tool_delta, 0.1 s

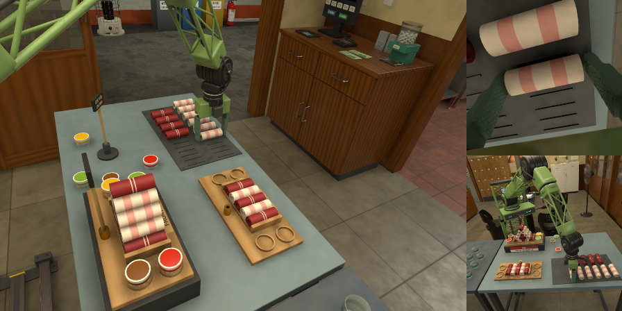R -27 576 884, 0 100 0, 86 0 51, 93. Base. Camera 595, 6 60 80, 100 -9 0

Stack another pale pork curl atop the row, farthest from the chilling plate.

R500500499500500500482 B500500500
